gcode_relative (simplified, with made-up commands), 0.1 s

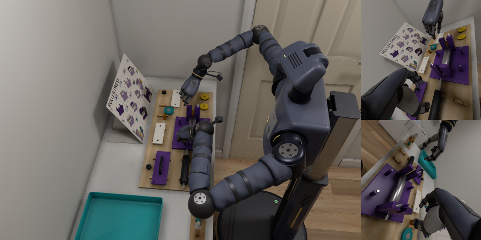R 511 -256 971, 33 -4 -94, 17 99 2, 18, tips 15 24 124, 15 70 125, 7 44 74, -9 40 66, -21 39 59. L 447 25 986, 0 0 -100, -78 62 0, 47, tips 15 -16 125, 24 -78 126, 6 -77 126, -10 -40 66, -22 -39 59. Base. Camera 293 947 2147, 14 -67 -73, -98 -20 0

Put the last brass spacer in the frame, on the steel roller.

T1 G91 G1 X11.1 Y0.8 Z-4.0 A-0.4 B-0.8 C-5.9 S18.3
T2 G91 G1 X0.0 Y0.0 Z0.0 A0.0 B0.0 C0.0 S47.2
